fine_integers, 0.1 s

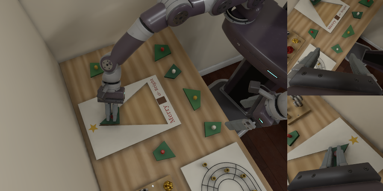R 693 -193 56, 43 47 -77, 74 -67 0, 15. L 386 104 219, 20 -38 -90, -97 -22 -13, 94. Camera 771 122 892, -25 -34 -91, -80 60 0
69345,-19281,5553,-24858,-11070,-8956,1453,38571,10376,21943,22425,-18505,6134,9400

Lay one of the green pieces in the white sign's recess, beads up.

69498,-19221,5030,-24862,-11060,-8965,0,38581,10368,21936,22423,-18508,6150,9400
